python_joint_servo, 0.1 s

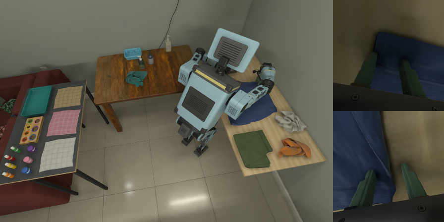R joints 116 15 -97 45 -87 82 -107, 679 -188 820, 0 0 -100, 69 73 0, 42. L joints 111 27 -94 120 79 -87 -40, 387 68 819, 1 0 -100, 72 -70 1, 37. Torso joints 366. Base. Camera -850 -430 2207, 37 41 -83, 70 -71 -4
right.servo_j([2.025, 0.266, -1.693, 0.779, -1.519, 1.427, -1.870])
right.gripper.move(0.042)
left.servo_j([1.945, 0.471, -1.645, 2.103, 1.378, -1.514, -0.699])
left.gripper.move(0.037)
torso.move(0.366)
base.move(0.000, 0.000, 0.000)

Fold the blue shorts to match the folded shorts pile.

right.servo_j([2.020, 0.264, -1.694, 0.775, -1.521, 1.422, -1.872])
left.servo_j([1.942, 0.470, -1.648, 2.101, 1.373, -1.512, -0.699])
